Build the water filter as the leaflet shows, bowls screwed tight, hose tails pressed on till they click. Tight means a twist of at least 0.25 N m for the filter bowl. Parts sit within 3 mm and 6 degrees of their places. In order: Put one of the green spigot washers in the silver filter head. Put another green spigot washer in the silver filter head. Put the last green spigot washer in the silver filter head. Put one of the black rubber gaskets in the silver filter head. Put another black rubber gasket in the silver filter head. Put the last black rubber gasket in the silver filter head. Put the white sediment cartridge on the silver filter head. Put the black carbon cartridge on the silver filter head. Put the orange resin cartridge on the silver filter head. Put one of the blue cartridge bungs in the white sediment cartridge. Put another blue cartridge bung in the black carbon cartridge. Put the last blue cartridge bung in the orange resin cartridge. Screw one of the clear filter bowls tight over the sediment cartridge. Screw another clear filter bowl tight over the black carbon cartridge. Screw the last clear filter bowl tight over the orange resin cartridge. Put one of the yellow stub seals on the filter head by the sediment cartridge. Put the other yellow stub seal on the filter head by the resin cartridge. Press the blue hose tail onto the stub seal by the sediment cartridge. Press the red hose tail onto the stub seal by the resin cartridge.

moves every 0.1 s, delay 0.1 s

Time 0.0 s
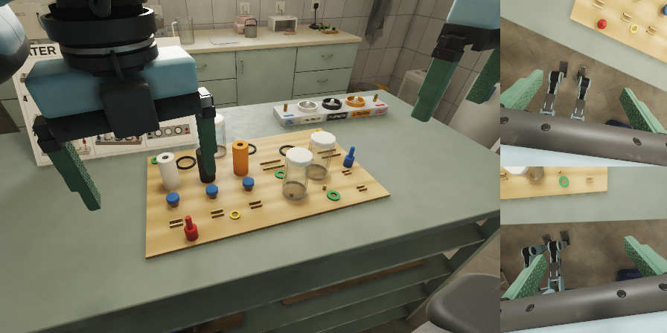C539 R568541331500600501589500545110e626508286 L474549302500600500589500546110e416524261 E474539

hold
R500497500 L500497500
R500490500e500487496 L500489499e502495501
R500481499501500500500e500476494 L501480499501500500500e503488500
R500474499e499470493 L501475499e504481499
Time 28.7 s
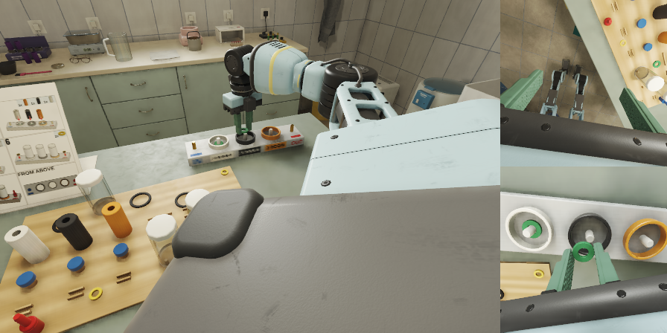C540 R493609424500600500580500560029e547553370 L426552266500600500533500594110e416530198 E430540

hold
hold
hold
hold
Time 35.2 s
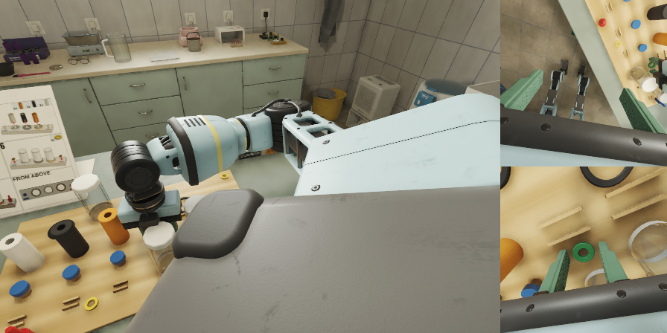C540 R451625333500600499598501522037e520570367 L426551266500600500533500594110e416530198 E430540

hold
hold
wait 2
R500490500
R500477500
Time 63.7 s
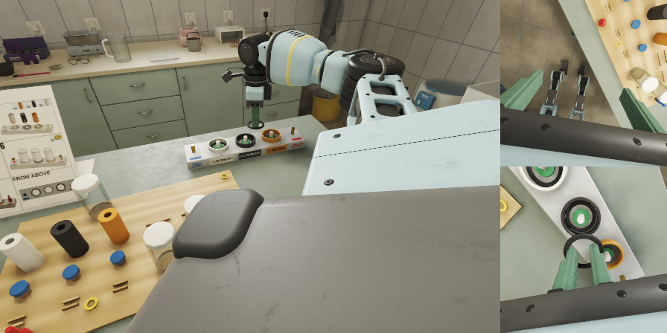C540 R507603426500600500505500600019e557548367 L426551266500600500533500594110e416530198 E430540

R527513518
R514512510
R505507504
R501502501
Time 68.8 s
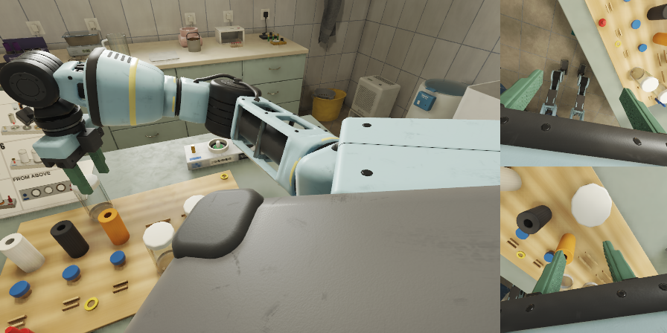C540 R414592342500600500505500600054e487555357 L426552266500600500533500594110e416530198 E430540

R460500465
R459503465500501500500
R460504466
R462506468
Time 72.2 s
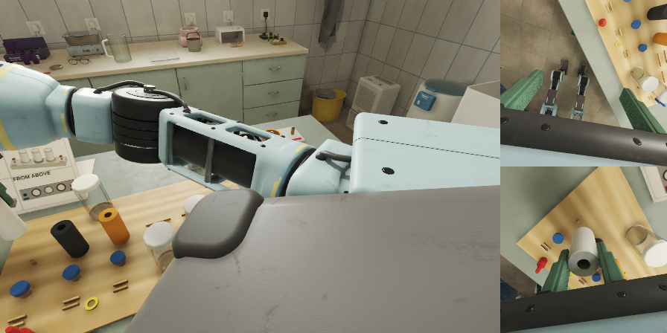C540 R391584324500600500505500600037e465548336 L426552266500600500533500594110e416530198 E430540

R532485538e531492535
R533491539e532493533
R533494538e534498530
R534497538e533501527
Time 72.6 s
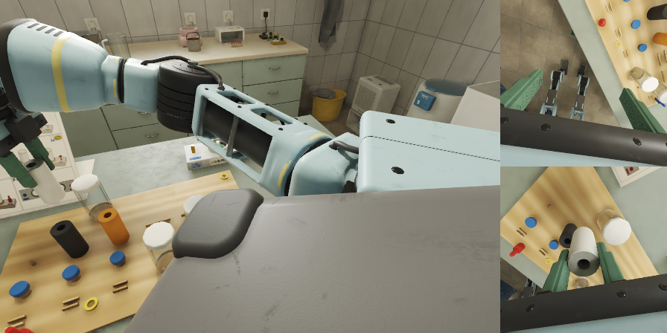C540 R405579341500600500505500600037e479546351 L425552266500600500533500594110e416530198 E430540

R534500539e535502525
R534501539
R534502539500500500500
R534503539
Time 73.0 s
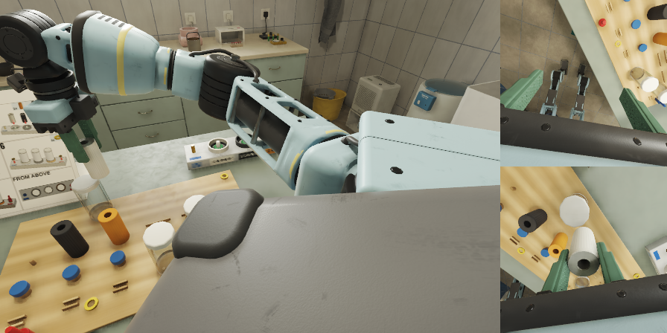C540 R420580358500600500505500600037e494547361 L426552266500600500533500594110e416530198 E430540

R534504539
R534505539
R534506539
R534507539e531499509
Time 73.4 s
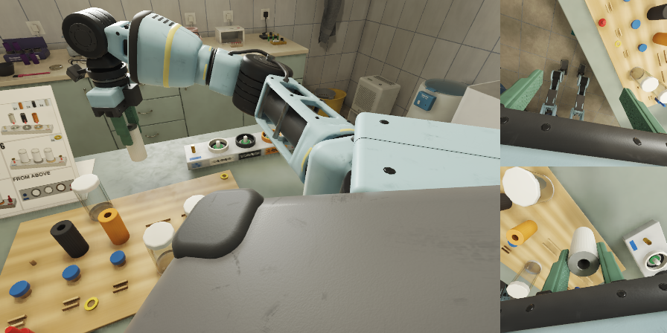C540 R435582376500600500505500600037e509549367 L426552266500600500533500594110e416530198 E430540

R534507538
R534507538
R533509538
R533510538
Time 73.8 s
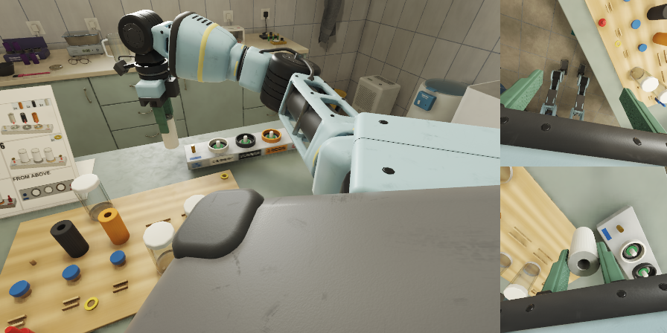C540 R450586393500600500505500600037e521549370 L426551266500600500533500594110e416530198 E430540

R534510538
R533511537
R531512535
R528512531500500500500
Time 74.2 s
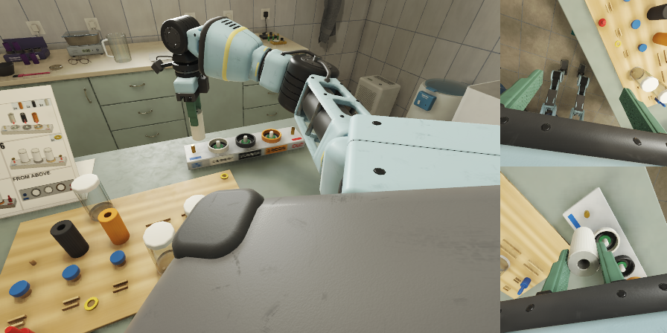C540 R464591410500600500505500600037e529550371 L426551266500600500533500594110e416530198 E430540

R520513522
R510512512
R504507504
hold
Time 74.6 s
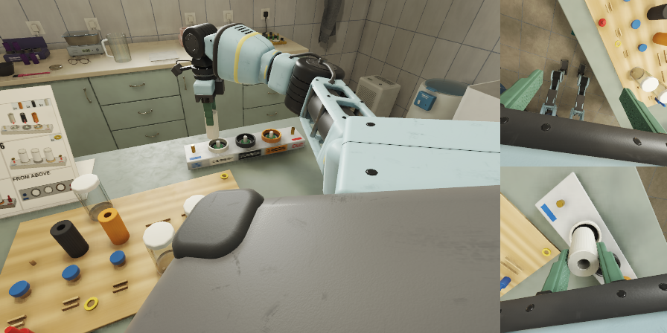C540 R470595416500600500505500600037e531551371 L426551266500600500533500594110e416530198 E430540

hold
hold
R505503500
R509507500
R507509500
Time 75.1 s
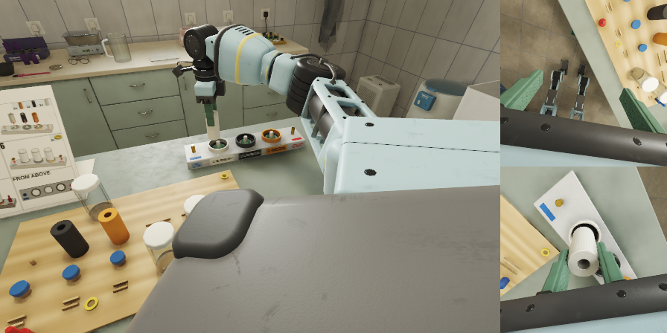C540 R471596416500600500505500600037e533552371 L426551266500600500533500594110e416530198 E430540

R503510499
R500511500
R500511500
R500510500
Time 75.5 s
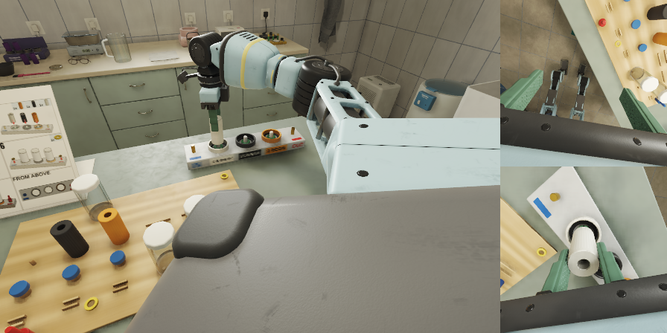C540 R473601416500600500505500600037e534553371 L426551266500600500533500594110e416530198 E430540

R500508500
R500504500
hold
R500500500
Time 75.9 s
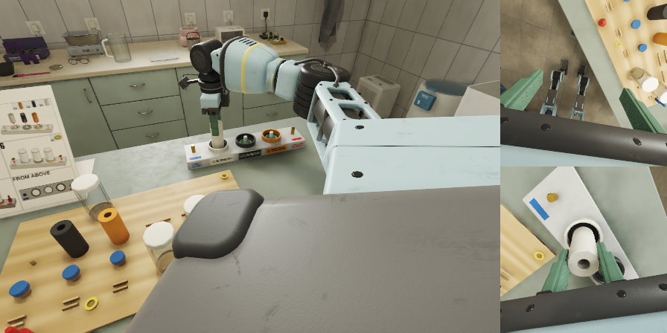C540 R473604416500600500505500600037e535553371 L426551266500600500533500594110e416530198 E430540

Re500497500
hold
hold
R500501500500500500514
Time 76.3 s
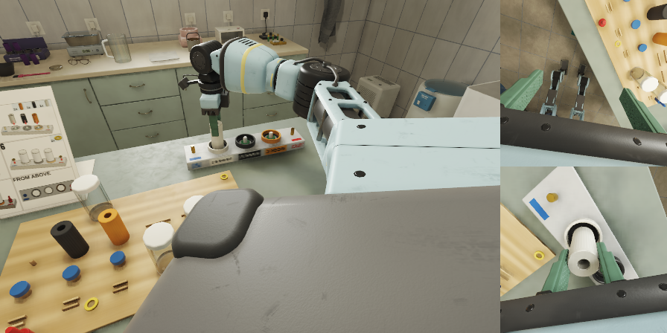C540 R472604416500600500505500600037e534553371 L425552266500600500533500594110e415530198 E430540

R500500500500500500511
hold
hold
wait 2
R500490500
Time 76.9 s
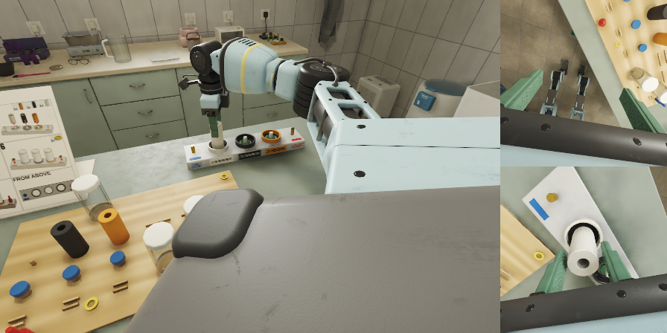C540 R472604416500600500505500600048e534553371 L425552266500600500533500594110e416530198 E430540

R498479498
R492472490
R484471481
R476479471
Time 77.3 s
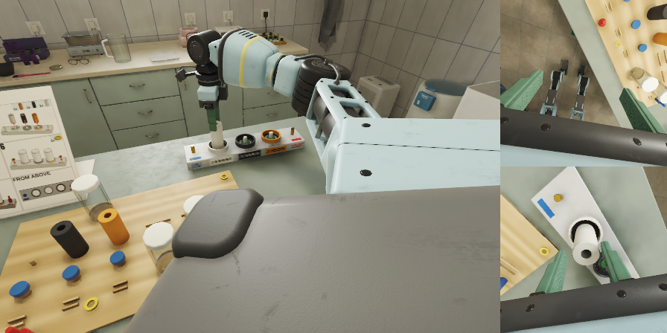C540 R470595413500600500505500600048e533551371 L425552266500600500533500594110e415530198 E430540

R470489462500501500506
R468495459e488498500
R468497458
R467498458
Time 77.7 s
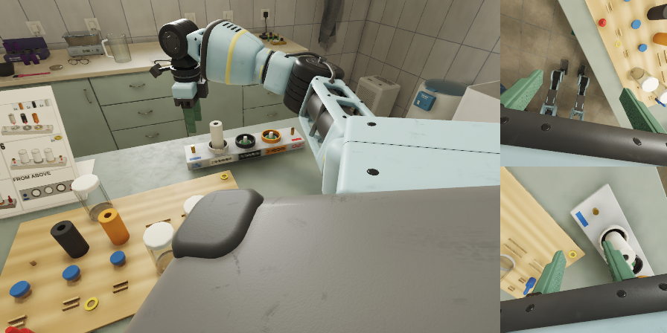C540 R458590397500600500506500600054e528550371 L425552266500600500533500594110e416530198 E430540

R468500458
R468501459
R468502458
R467502458e471499495
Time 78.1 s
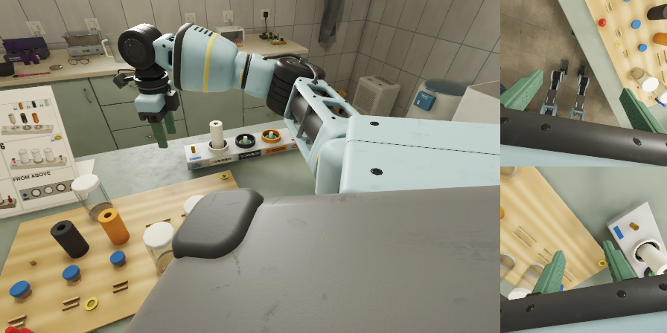C540 R444590378500600500506500600054e517552369 L425552266500600500533500594110e416530198 E430540

R467502458500500500500
R468502459
R468504458
R468505458
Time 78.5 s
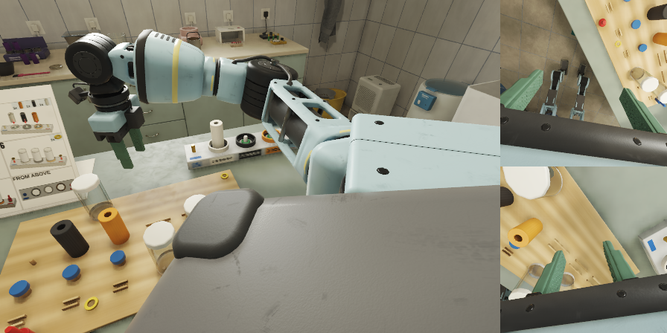C540 R430590359500600500506500600054e503552365 L426551266500600500533500594110e416529198 E430540

R468505458
R468505458
R468507459e466500480
R470508461500500500500e467499478
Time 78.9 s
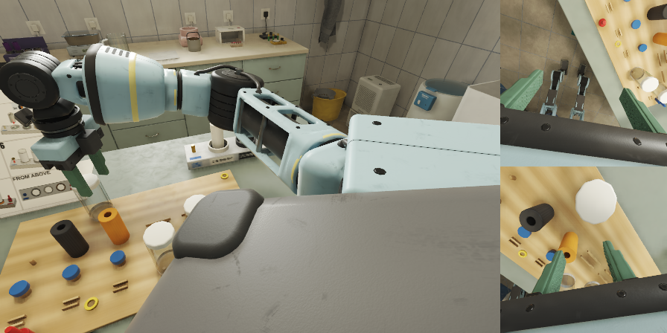C540 R416593340500600500506500600054e487553357 L426551266500600500533500594110e416529198 E430540

R473508465
R482511476
R490511487
R496507495
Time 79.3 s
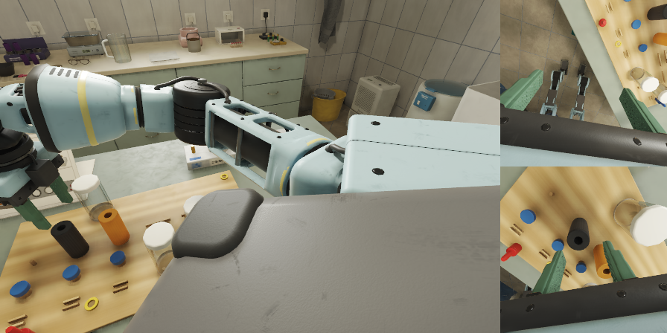C540 R406597327501600500506500600054e478555350 L425552266500600500533500594110e416530198 E430540

hold
hold
hold
R501508501
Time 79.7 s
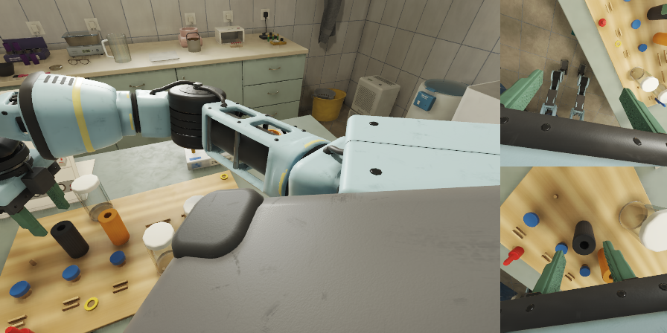C540 R405599326500600500506500600054e477555350 L425552266500600500533500594110e416530198 E430540

R502518501
R502525500
R501526500
R500521500
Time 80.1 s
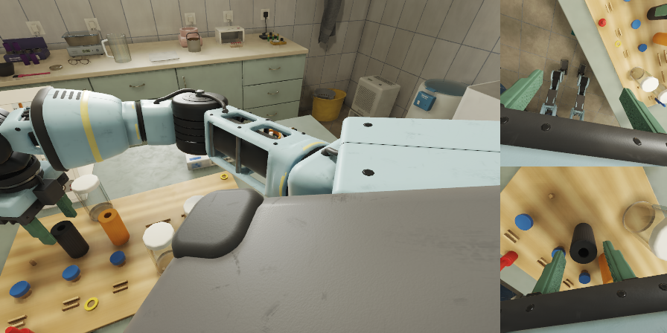C540 R406608326500600500506500600054e478560350 L425552266500600500533500594110e416530198 E430540

R500515500
R500507500
R500502500500499500500
R500500500
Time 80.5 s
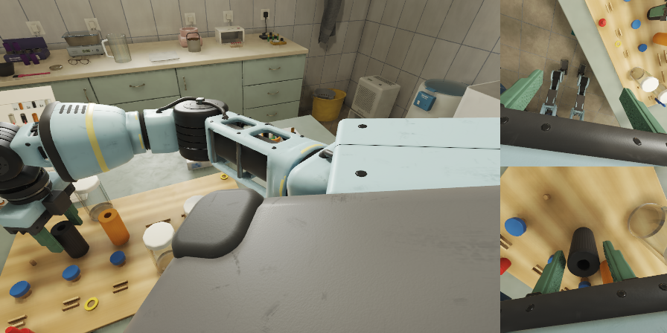C540 R406612326500600500505500600054e479562350 L425552266500600500533500594110e416530198 E430540

R500500500500500500475
hold
hold
hold
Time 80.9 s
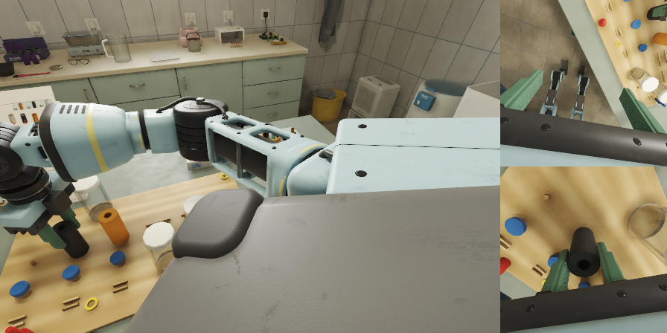C540 R406612326500600500505500600037e479562350 L425552266500600500533500594110e416530198 E430540

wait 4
R500490500
R500477500e499487502
R500463501e499480502
R503454504e501477503
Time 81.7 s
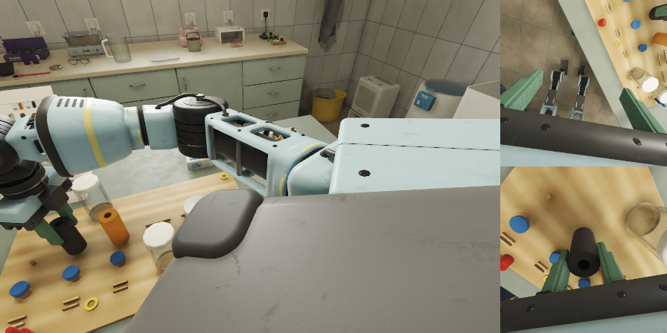C540 R406605326500600500505500600037e479557350 L426552266500600500533500594110e416530198 E430540

R511453513
R521460523
R527467530
R531473535e531485520
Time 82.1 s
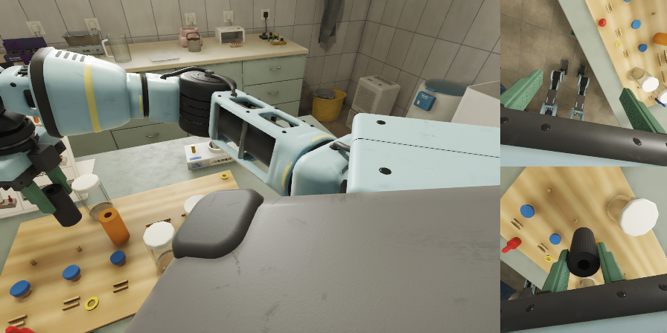C540 R412586334500600500505500600037e486549356 L425552266500600500533500594110e416530198 E430540

R533479537e536483520
R534482538e537488518
R535485539
R536488540
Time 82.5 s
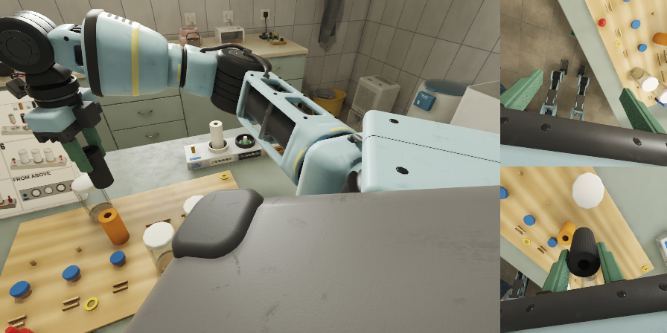C540 R427577350500600500505500600037e501544365 L425552266500600500533500594110e415530198 E430540

R536490539
R536492539500500500500
R536493540
R536495540
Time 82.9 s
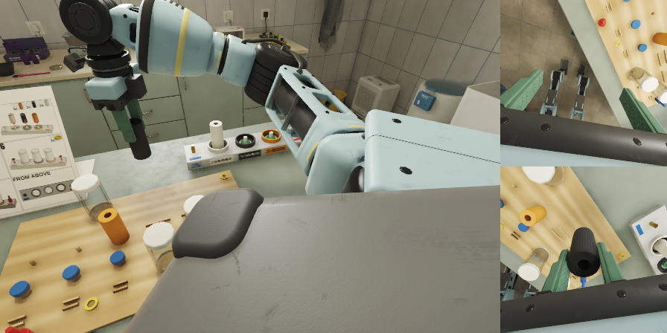C540 R443573368500600500505500600037e517545369 L425552266500600500533500594110e416530198 E430540

R536496541
R536498540e529497503
R537500540
R537501540
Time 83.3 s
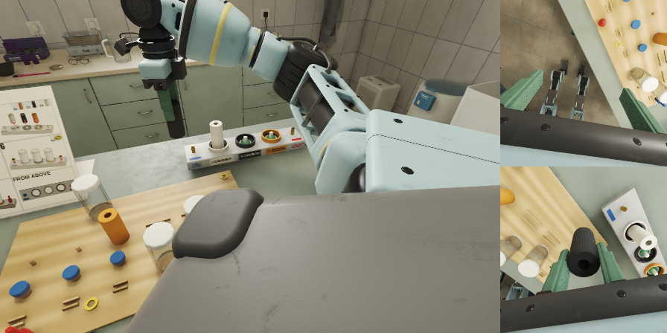C540 R459572386500600500505500600037e530544371 L426552266500600500533500594110e416530198 E430540

R536503540
R536506540
R536509539
R536512539
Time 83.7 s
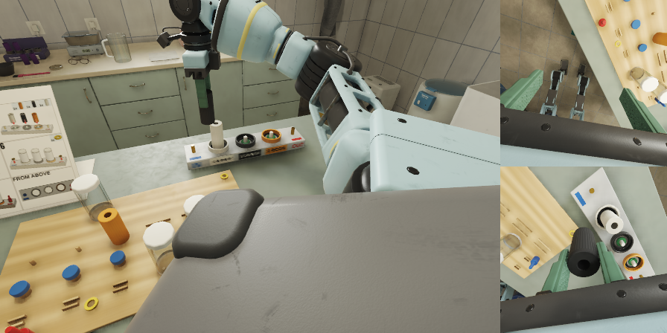C540 R474574404500600500505500600037e539546370 L426551266500600500533500594110e416530198 E430540

R534517537
R531523534
R524531527
R517536518
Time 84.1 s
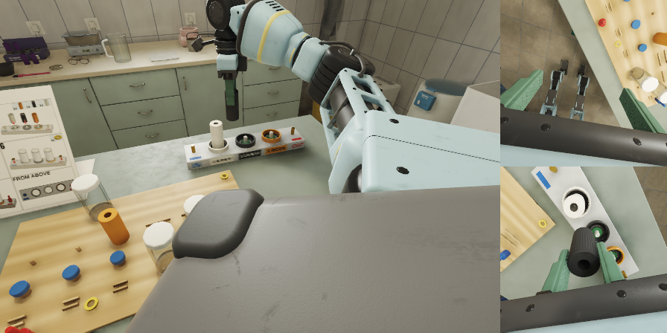C540 R489583420500600500505500600037e544548370 L426551266500600500533500594110e416530198 E430540

R508532509
R503522503
R500511500
hold
